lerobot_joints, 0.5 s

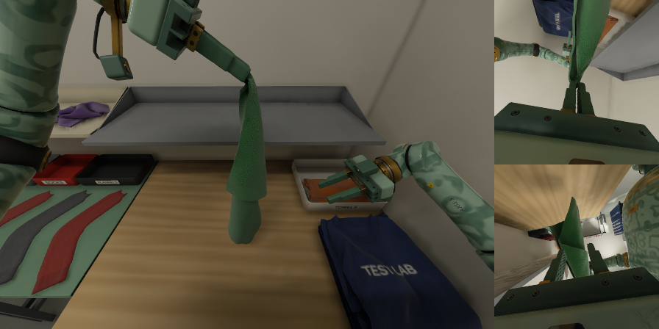R joints 36 52 -20 102 152 -102 -32, 424 -210 283, -10 90 -43, -99 -11 1, 41. L joints 96 27 -41 105 133 -98 28, 413 10 563, 12 -81 -57, 99 11 6, 5. Torso joints 365. Base. Head 0 40. Camera 142 0 611, 76 0 -64, 0 -100 0
{"right_j1.pos": 36.5, "right_j2.pos": 51.8, "right_j3.pos": -20.3, "right_j4.pos": 101.6, "right_j5.pos": 152.0, "right_j6.pos": -102.3, "right_j7.pos": -32.2, "right_grip.pos": 37, "left_j1.pos": 95.6, "left_j2.pos": 27.2, "left_j3.pos": -41.0, "left_j4.pos": 105.1, "left_j5.pos": 133.2, "left_j6.pos": -97.8, "left_j7.pos": 28.0, "left_grip.pos": 4, "t1.pos": 365.1, "forward.pos": 0.0, "left.pos": 0.0, "turn_left.pos": 0.0, "pan.pos": 0.0, "tilt.pos": 40.1}

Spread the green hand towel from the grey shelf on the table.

{"right_j1.pos": 36.4, "right_j2.pos": 51.9, "right_j3.pos": -20.3, "right_j4.pos": 101.6, "right_j5.pos": 152.0, "right_j6.pos": -102.3, "right_j7.pos": -32.2, "right_grip.pos": 37, "left_j1.pos": 95.6, "left_j2.pos": 27.2, "left_j3.pos": -41.0, "left_j4.pos": 105.1, "left_j5.pos": 133.2, "left_j6.pos": -97.8, "left_j7.pos": 28.0, "left_grip.pos": 6, "t1.pos": 365.1, "forward.pos": -0.1, "left.pos": 0.0, "turn_left.pos": 0.0, "pan.pos": -0.1, "tilt.pos": 40.1}
